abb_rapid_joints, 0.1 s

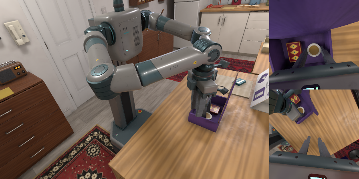R joints 82 40 -76 91 84 -99 5, 662 -239 1033, 0 0 -100, 71 -70 0, 35. L joints 78 4 -101 71 74 -73 73, 669 -48 834, 13 0 -99, 1 -100 0, 58. Torso joints 765. Base. Camera 780 -709 1488, -57 58 -58, 77 62 -13
T_ROB_R: MoveAbsJ [82.1,39.6,-75.8,91.3,84.1,-98.6,5.0], vmax, fine, tool0;
T_ROB_R: g_MoveTo 35.0;
T_ROB_L: MoveAbsJ [77.9,3.6,-101.4,71.4,74.1,-72.7,72.8], vmax, fine, tool0;
T_ROB_L: g_MoveTo 58.2;
Set_torso [764.9];
Set_base [0.0,0.0,0.0];

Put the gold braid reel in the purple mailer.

T_ROB_L: MoveAbsJ [76.8,3.0,-102.0,70.3,73.1,-71.9,72.7], vmax, fine, tool0;
T_ROB_L: g_MoveTo 71.2;
Set_base [0.0,-0.1,0.0];
